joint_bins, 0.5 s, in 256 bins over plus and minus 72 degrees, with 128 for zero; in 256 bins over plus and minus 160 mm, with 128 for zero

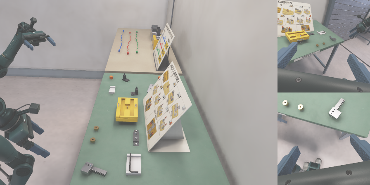R joints 56 72 -58 137 -117 75 44, 405 -233 174, 47 16 -87, 32 -95 -1, 110. L joints -10 39 56 124 -62 89 -35, 326 343 322, 56 -79 -23, -81 -58 3, 110. Torso joints 421. Base. Camera 614 -792 705, 18 83 -53, 98 -19 5

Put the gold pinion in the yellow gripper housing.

128 128 128 128 128 128 128 255 128 128 128 128 128 128 128 255 128 205 184 123
